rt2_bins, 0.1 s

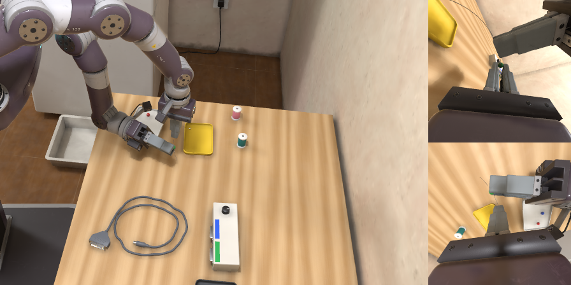R 509 -22 886, 1 0 -100, -95 32 -1, 0. L 490 -66 863, 84 -54 -3, -25 -43 87, 11. Camera 444 -1067 1974, 12 67 -73, 99 -7 9

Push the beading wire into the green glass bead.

0 127 126 127 128 128 134 255 128 128 128 128 128 128 255
